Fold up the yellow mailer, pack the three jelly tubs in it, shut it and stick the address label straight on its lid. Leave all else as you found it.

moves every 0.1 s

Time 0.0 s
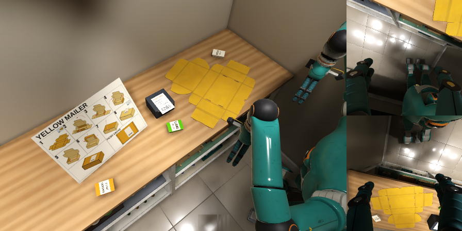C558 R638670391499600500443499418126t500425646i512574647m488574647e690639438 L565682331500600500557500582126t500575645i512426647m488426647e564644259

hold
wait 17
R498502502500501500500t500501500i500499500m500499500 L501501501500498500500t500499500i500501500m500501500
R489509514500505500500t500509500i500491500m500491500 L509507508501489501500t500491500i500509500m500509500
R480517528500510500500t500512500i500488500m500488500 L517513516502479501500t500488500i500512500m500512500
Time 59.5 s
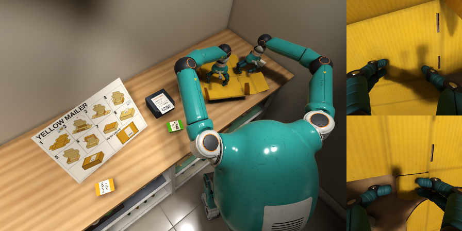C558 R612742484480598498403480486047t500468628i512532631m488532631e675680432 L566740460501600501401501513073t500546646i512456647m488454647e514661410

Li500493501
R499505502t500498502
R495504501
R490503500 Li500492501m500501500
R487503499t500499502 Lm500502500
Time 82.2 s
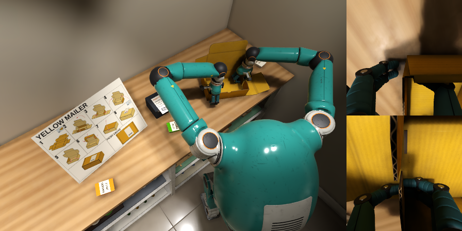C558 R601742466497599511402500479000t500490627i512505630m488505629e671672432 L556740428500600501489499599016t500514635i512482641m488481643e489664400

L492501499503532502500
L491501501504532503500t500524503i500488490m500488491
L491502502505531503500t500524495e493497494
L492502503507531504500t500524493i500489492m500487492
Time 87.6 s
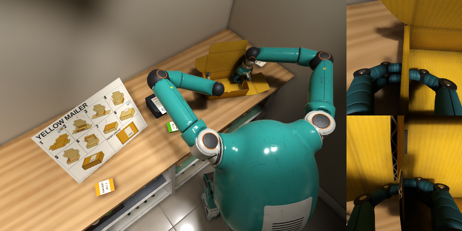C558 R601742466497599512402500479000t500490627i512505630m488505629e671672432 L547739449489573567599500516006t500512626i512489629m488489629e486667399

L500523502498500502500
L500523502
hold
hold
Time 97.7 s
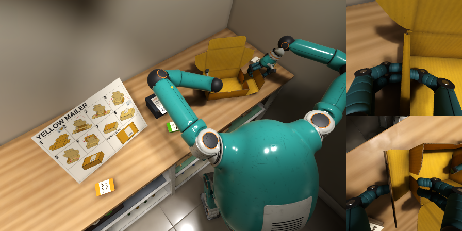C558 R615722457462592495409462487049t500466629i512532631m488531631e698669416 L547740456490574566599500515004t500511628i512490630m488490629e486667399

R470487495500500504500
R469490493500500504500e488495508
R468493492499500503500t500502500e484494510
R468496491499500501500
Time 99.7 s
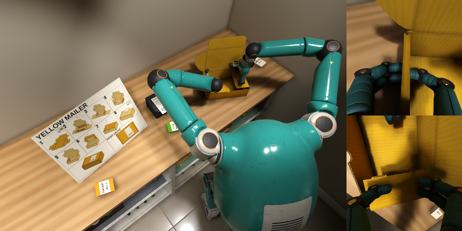C558 R593723456496598522499478598048t500467630i512532631m488531631e666653427 L547740456490574566599500515004t500511628i512490630m488490629e486667399

R512501501504540510500
R512501501506540511500
R511501501506539511500e510495494
R510501502507539510500e504493495
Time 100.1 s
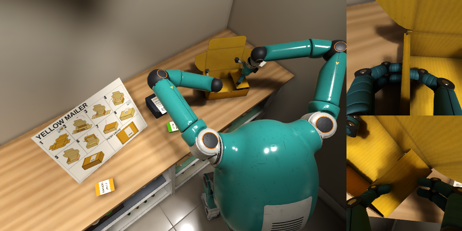C558 R598722456496595532556476579048t500466631i512532631m488531631e671651425 L547740456490574566599500515004t500511628i512490630m488490629e486667399

R509502502508540509500e499493497
R509503503508540511500e499496498
R507504505508536512500
R505505506506524510500
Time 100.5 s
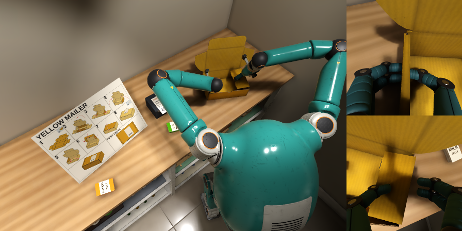C558 R601723457501590543592482536048t500467631i512532631m488531631e672649424 L547740456490574566599500515004t500511628i512490630m488490629e486667399

R502506505504513507500
R498507503502506505500e506521508
R498507504503505504500e512543515
R500507505503505504500e514560517
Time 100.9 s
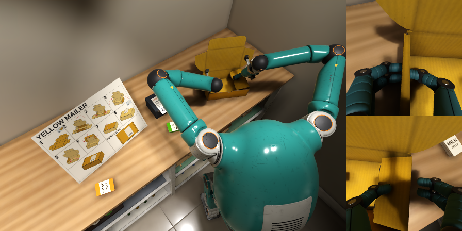C558 R601725458498588547596488525048t500467631i512532631m488531631e675658427 L547740456490574566599500515004t500511628i512490630m488490629e486667399

R500506506504505505500e510570516
R503507508505506506500t500504500i500495500m500495500e508572510
R503514511509504506500t500504499e509560503
R501521512512501506500t500504499i500495500m500495500e508553498
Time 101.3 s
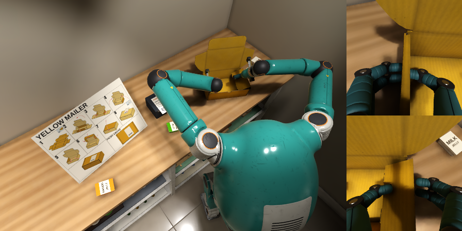C558 R601728462493582556598495519041t500470630i512528631m488528631e679686431 L547740456490574566599500515004t500511628i512490630m488490629e486667399

R500521511512501506500t500506499i500495500m500495500e505550495
R502524509509503504500t500503500i500495500m500495500e503548494
R503518507506504503500t500499500i500495500m500495500e501535494
R502511505504503502500i500495500m500495500e501520496
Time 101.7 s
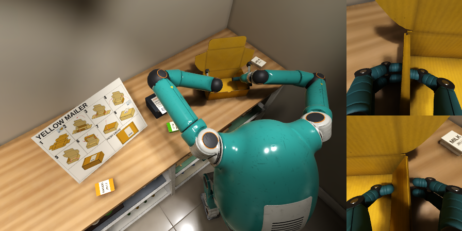C558 R601735464490575565599500515034t500472629i512523631m488523631e681704429 L547740456490574566599500515004t500511628i512490630m488490629e486667399

R502506503i500495500m500495500e501509498
Ri500495500m500495500
Rt500501500i500495500m500495500
R501502501i500495500m500495500
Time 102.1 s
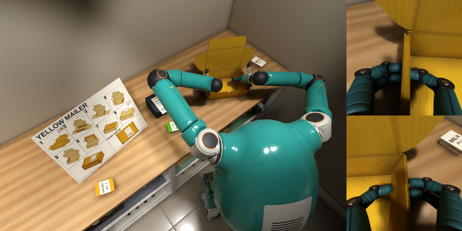C558 R601736465490574567599500514031t500469629i512517631m488516631e681706428 L547740456490574566599500515004t500511628i512490630m488490629e486667399

R502503501i500495500m500495500
Rt500497502i500495500m500495500
Ri500495500m500495500
R501502502i500495500m500500499
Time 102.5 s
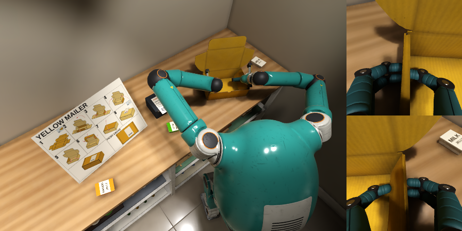C558 R602736465491574567599500514029t500466631i512512631m488512631e682706428 L547740456490574566599500515004t500511628i512490630m488490629e486667399

R501502502t500501500i500499499m500499499
Rt500510498i500495497m500494497
Rt500518494i500491494m500489494
Rt500521491i500488492m500487492
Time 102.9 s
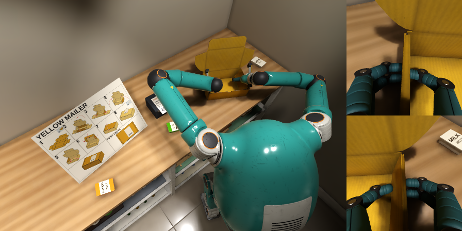C558 R602737465491574567599500514021t500471631i512509629m488509629e682706428 L547740456490574566599500515004t500511628i512490630m488490629e486667399

Rt500517492i500489493m500488493
Rt500519489i500483493m500482492
Rt500517490m500482493
Rt500517490i500483493
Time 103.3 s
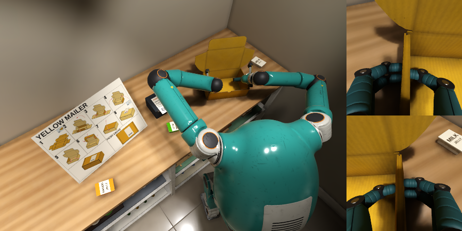C558 R603737465491574567599500513012t500477629i512505629m488505629e682706427 L547740456490574566599500515004t500511628i512490630m488490629e486667399

Rm500484492
hold
hold
R495504500500499499500
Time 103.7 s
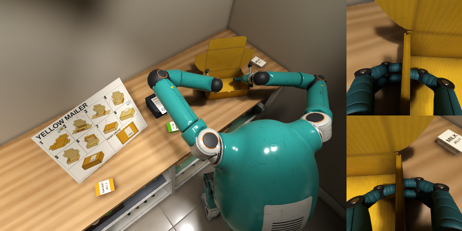C558 R603737465492574567599499513011t500477630i512504630m488505630e682706427 L547740456490574566599500515004t500511628i512490630m488490629e486667399

R495508500500499497500
R495512500500499496500
R494515500
R494516499499499498500
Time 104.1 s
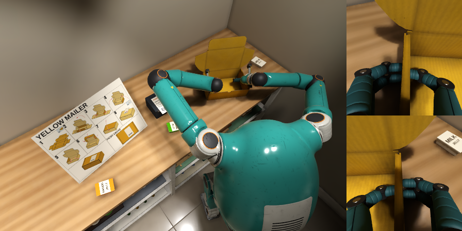C558 R604738466495573568599495513005t500482626i512503629m488503628e681707428 L547740456490574566599500515004t500511628i512490630m488490629e486667399

R494517498t500510494
R494520498
R494523498e496515498 L500510500t500488493i500511495m500510495
R494523498e496515498 L500508500t500496498i500504499m500504499
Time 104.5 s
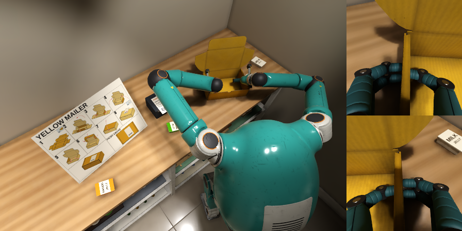C558 R604739466494574568599496513005t500482626i512504629m488503629e681708428 L547740456490574566599500515004t500511628i512490630m488490629e486667399

Re496513499 L500505500t500501500i500499500m500499500
L500502500t500502500i500498500m500498500
L500496500t500503500i500497500m500497500
L500477498t500504500i500496500m500496500e498483493
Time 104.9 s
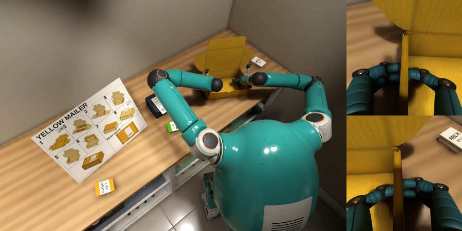C558 R603739466494575566599496514005t500482626i512504629m488503629e681709428 L546738455490575566599500515010t500514629i512487630m488487630e486666398

L502458496501500499500t500512501i500487500m500487500e496473487
L502450495498497496500t500512502i500486500e495472484
L502452497495493491500i500491500m500491500e494475483
L503454500493489484500
